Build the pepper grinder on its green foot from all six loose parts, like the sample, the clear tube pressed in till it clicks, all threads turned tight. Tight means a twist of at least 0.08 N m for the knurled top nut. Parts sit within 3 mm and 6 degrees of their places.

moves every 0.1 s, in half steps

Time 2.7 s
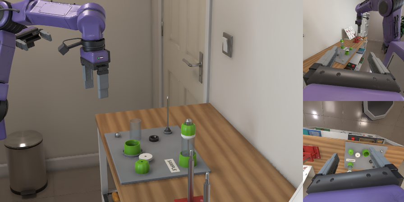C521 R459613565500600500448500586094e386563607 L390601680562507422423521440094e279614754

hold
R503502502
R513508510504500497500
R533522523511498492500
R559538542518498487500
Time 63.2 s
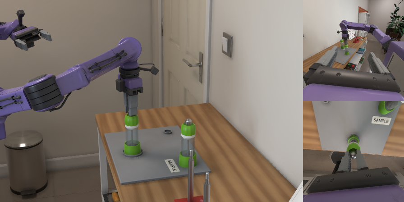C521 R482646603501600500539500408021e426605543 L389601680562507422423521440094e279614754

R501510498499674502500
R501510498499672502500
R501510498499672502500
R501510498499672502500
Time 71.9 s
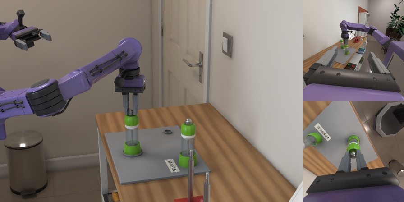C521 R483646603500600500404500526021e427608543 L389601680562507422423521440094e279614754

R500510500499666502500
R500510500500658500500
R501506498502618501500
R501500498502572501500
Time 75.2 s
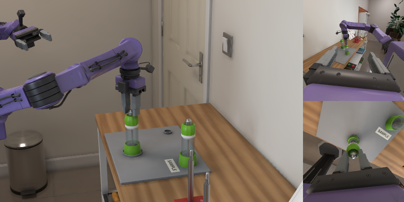C521 R483646603500600500586500448032e425603543 L390601680562507422423521440094e279614754

R500500500502336501500e498498499
R500500500500336500500
R500500500500336500500
R500500500500334500500
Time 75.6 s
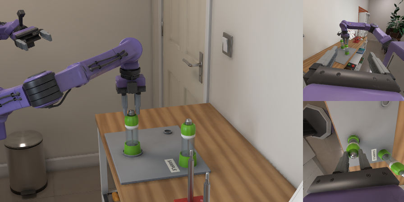C521 R483646603500600500596500530032e425602543 L390601680562507422423521440094e279614754

R500500500500334500500
R500500500500336500500
R500498500500362500500
R498500499500406500500
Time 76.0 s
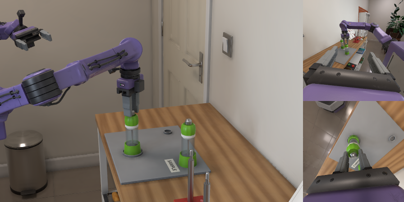C521 R483646603500600500545500589032e424601544 L390601680562507422423521440094e279614754

hold
hold
R500500500
hold
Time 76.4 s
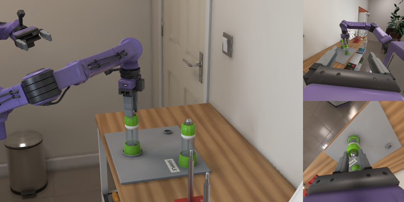C521 R483646603500600500532500595032e424600543 L390601680562507422423521440094e279614754

hold
R500500500500500500469
hold
hold
hold
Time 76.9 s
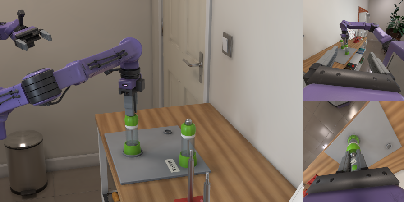C521 R483646603500600500532500595021e424600544 L390601680562507422423521440094e279614754

R500502500500526500500
R500508500500570500500
R500510500500614500500
R500510500500644500500
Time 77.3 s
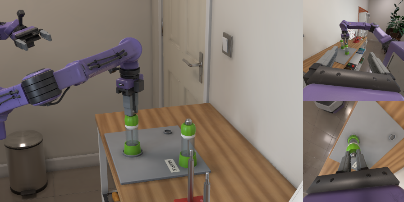C521 R482646603501600500562500579021e424601543 L389601680562507422423521440094e279614754

R500510500500658500500
R501510498502662501500
R501510498502664501500
R501510498502666501500
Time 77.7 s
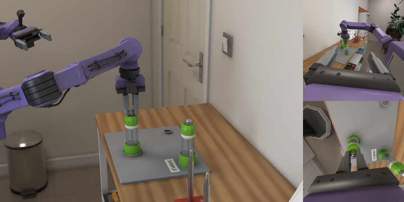C521 R482646603501600500600499508021e425602543 L389601680562507422423521440094e279614754

R501510498501666503500
R503510499501666503500e508520498
R503510499499666502500
R501510498499664502500
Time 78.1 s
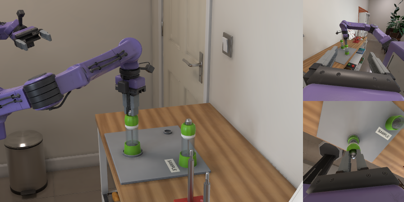C521 R483646603500600500572500431021e426604543 L389601680562507422423521440094e279614754

R501510498500666500500
R500510500500664500500
R500510500500666500500
R501510498499666502500
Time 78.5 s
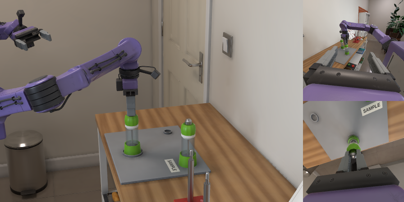C521 R483646603501600500496500400021e426606543 L389601680562507422423521440094e279614754

R501510498501666503500
R501510498501664503500
R501510498502664501500
R500510500500664500500
